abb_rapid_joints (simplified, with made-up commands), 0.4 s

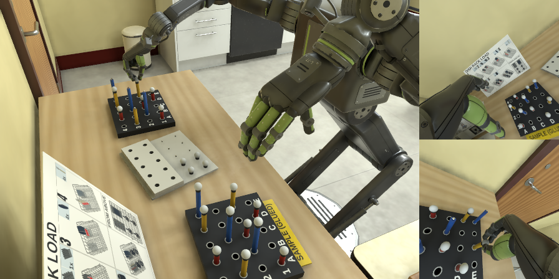R joints 106 61 -118 90 -118 59 -111, 569 -421 106, 0 0 -100, 87 -49 0, 7, tips 14 35 125, 24 57 126, 6 57 125, -10 40 66, -21 39 60. L joints 104 67 -64 97 -98 96 -152, 477 370 360, 0 0 -100, -100 0 0, 96, tips 15 12 123, 21 -106 124, 4 -106 125, -13 -107 122, -28 -104 102. Torso joints 370. Base. Camera 737 717 678, -30 -73 -61, -93 38 0
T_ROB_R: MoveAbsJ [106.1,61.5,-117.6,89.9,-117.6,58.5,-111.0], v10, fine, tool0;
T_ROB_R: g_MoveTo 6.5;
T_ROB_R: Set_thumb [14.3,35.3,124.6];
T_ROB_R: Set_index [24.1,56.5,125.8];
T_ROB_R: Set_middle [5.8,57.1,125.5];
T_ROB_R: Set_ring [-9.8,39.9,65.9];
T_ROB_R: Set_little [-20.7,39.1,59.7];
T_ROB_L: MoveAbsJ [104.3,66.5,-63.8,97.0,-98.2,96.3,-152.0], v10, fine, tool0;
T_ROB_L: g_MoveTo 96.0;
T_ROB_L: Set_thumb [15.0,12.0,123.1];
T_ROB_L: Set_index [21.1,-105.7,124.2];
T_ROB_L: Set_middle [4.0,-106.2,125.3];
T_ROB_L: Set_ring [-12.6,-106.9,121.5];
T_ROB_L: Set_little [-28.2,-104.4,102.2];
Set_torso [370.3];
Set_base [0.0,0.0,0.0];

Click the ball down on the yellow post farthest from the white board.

T_ROB_R: MoveAbsJ [108.1,61.9,-116.7,91.0,-116.0,61.5,-112.3], v40, fine, tool0;
T_ROB_R: g_MoveTo 24.8;
T_ROB_R: Set_thumb [15.6,27.6,122.9];
T_ROB_R: Set_index [23.1,69.6,123.8];
T_ROB_R: Set_middle [6.8,68.2,123.6];
T_ROB_R: Set_little [-20.9,39.1,59.0];
T_ROB_L: MoveAbsJ [104.4,66.6,-63.8,97.1,-98.1,96.3,-152.0], v10, fine, tool0;
Set_base [-0.1,0.0,0.0];
